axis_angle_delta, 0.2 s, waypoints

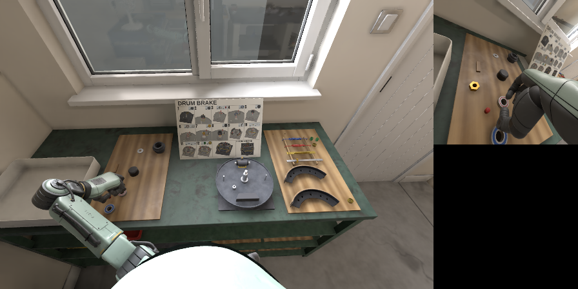R 584 310 49, 4 2 -100, 68 -74 2, 11, tips 22 35 129, 23 78 130, 8 52 89, -13 48 80. Base. Head -14 48. Camera 107 -19 778, 65 -17 -74, -25 -97 0

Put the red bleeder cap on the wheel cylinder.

position: 0.0 2.7 -0.8; rotation: -0.27 0.67 0.69 3.4; gripper: 1.1; thumb: 0.0 0.0 0.0; index: 0.0 0.0 0.0; middle: 0.0 0.0 0.0; ring: 0.0 0.0 0.0
base: 0.0 0.0 -0.1
